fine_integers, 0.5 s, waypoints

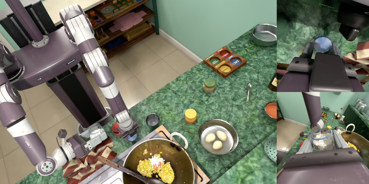R 536 4 287, -11 96 -27, 88 22 43, 65. L 494 128 12, 0 0 -100, 4 -100 0, 57. Base. Camera 1008 33 1050, -56 22 -80, 55 82 -16
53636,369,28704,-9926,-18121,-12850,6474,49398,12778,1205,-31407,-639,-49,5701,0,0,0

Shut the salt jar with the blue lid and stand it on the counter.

50138,796,25246,-10418,-15688,-11926,5500,49388,12788,9960,-30808,-6290,-71,4701,-13,-11,-1
